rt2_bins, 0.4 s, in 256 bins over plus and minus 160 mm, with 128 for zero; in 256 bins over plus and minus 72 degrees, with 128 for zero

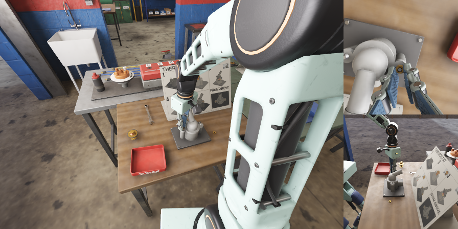R 428 75 958, 0 0 -100, -69 72 0, 12. Base. Camera 1 134 1460, 71 -1 -71, -2 -100 0

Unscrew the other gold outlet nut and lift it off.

0 124 130 128 128 128 205 255 128 128 128
